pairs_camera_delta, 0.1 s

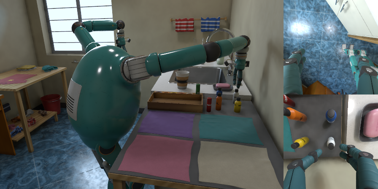R 546 -60 1270, 3 94 35, 24 -35 91, 45, tips 0 -31 145, 12 30 147, -12 30 146. L -152 -293 1725, 4 94 35, 54 27 -80, 126, tips 0 75 145, 12 -74 147, -12 -74 147. Base. Camera 524, -4 -94 -35

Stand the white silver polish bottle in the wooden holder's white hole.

R: position x=+1 y=+4 z=+1 rotation rx=+0.0 ry=+0.1 rz=-0.1 grip=-1 thumb thumb_x=+0 thumb_y=+0 thumb_z=+0 index index_x=+0 index_y=+0 index_z=+0 middle middle_x=+0 middle_y=+0 middle_z=+0 | L: position x=+0 y=+0 z=+0 | base forward=+0 left=+0 turn_left=+0.0
